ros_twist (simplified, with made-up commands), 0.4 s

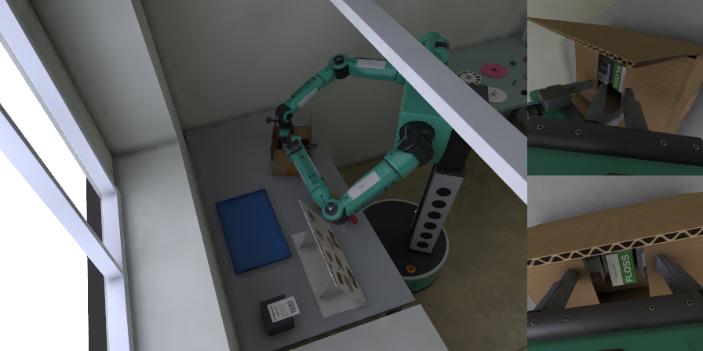R 692 -17 119, 0 -1 -100, 17 -98 1, 110. L 616 46 165, 17 -72 -68, -9 67 -73, 22. Base. Camera 211 1464 1635, 26 -61 -75, -95 -30 -8

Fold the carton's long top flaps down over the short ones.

right_twist: {linear: {x: -0.001, y: 0.000, z: -0.004}, angular: {x: 0.00, y: 0.00, z: 0.00}}
right_gripper: {position: 0.110}
left_twist: {linear: {x: -0.128, y: 0.009, z: 0.150}, angular: {x: 0.58, y: -0.91, z: 0.14}}
left_gripper: {position: 0.005}
cmd_vel: {linear: {x: 0.000, y: 0.000}, angular: {z: 0.000}}
